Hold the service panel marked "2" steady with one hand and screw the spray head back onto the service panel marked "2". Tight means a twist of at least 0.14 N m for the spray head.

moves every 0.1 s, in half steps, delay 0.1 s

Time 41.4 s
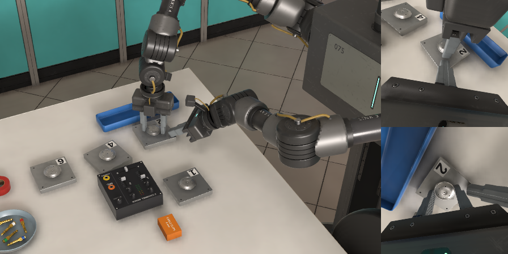C540 R477804609500600500592501460046e497699656 L490803605424560527534500594000e566744528

R497502499500610500500
R497502499500610500500e494520513
R497502499498612501500
R497502499498610501500
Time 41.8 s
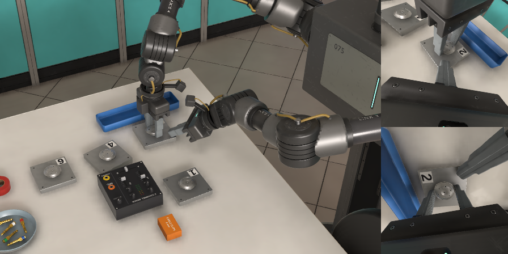C540 R477804609500600500536500407046e496703658 L490803605424560527534500594000e566744528

R497502499500610500500
R497502499499610498500e495520508
R497502499497610499500
R497502499498610501500e499506503
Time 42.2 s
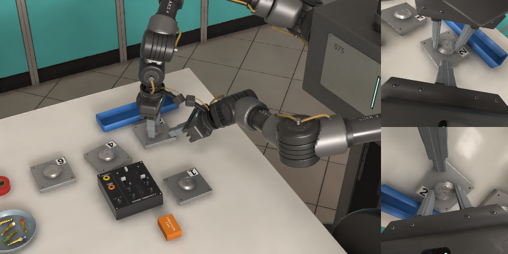C540 R477804609500600500469500405046e495705659 L490803605424560527534500594000e566744528

R497502499500610500500
R497502499498610501500
R497502499498612501500e501498502
R497502499498610501500
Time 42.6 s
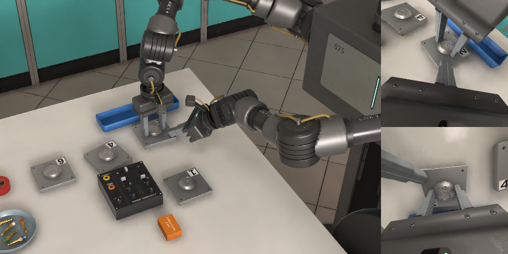C540 R477804609500600500407500464046e495706660 L490803605424560527534500594000e566744528

R497502499500610500500
R497502499500610500500e499504503
R497502499500610500500e501496497
R497502499498604501500
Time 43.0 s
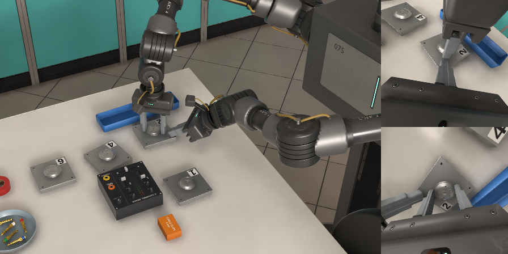C540 R477805609500600500405500531046e495706660 L490803605424560527534500594000e566744528

R496502500500594500500
R496502500500582500500
R496502500500568500500
R496502500500552500500
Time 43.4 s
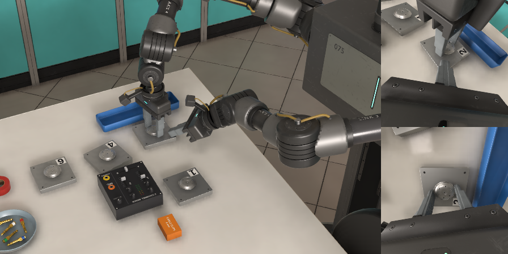C540 R477805609500600500446500584046e495707660 L490803605424560527534500594000e566744528

R496502500500540500500
R496502500500528500500
hold
hold
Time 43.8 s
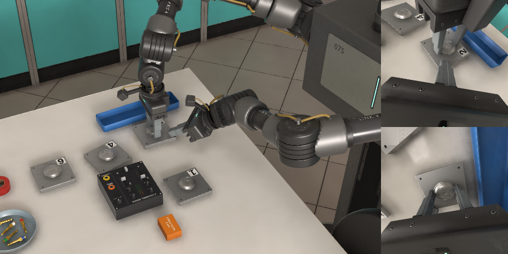C540 R477805609500600500463500593046e494708661 L490803605424560527534500594000e566744528

hold
R497502499500502500511
hold
hold
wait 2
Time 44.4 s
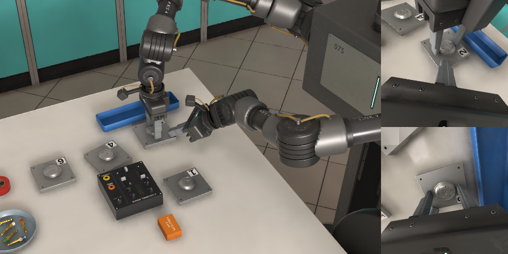C540 R477804609500600500464500593057e494708661 L490803605424560527534500594000e566744528

hold
R496494501 L499514498
R496482501 L499502498
R498462501 L501480497
R500442500 L507452495
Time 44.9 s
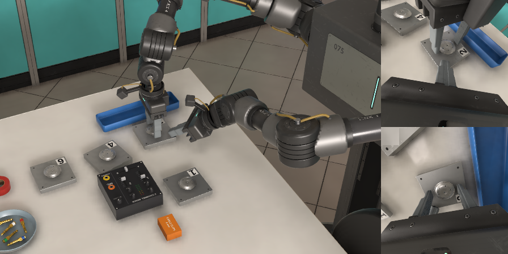C540 R477802609500600500464500593057e495705661 L490803605425561527534500594000e566743528

R503424503500500500523 L522432490
R507412508e524440512 L539428485
R509412512e529434515 L549436482
R507424514 L551450481
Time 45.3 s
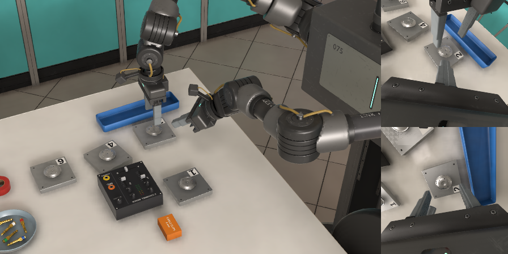C540 R478786610500600500464500593079e500694664 L495790603426561527534500594000e566734523

R507444514 L543468484
R506462515 L532478488
R503478509 L519490493
L508496497
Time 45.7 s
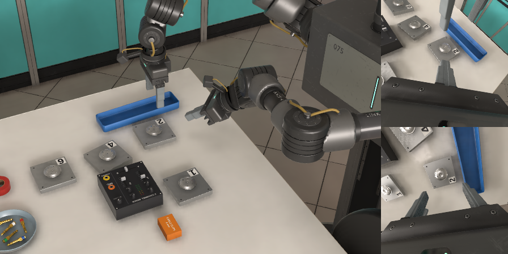C540 R479776612500600500464500593080e503689667 L502784600426561527534500594000e567731520

hold
hold
hold
hold
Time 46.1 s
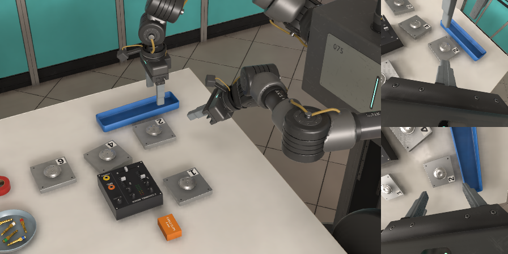C540 R479775613500600500464500593080e503688667 L503783600426561527534500594000e567731519

hold
hold
hold
hold
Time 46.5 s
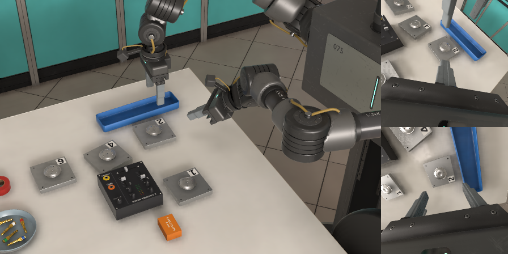C540 R479775613500600500464500593080e503688667 L503783600426562527534500594000e567731519

hold
hold
hold
hold
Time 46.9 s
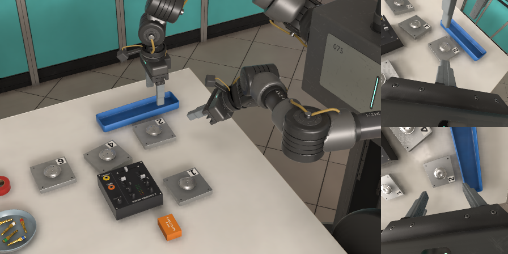C540 R479775613500600500464500593080e503688667 L503783600426562527534500594000e567731519

done
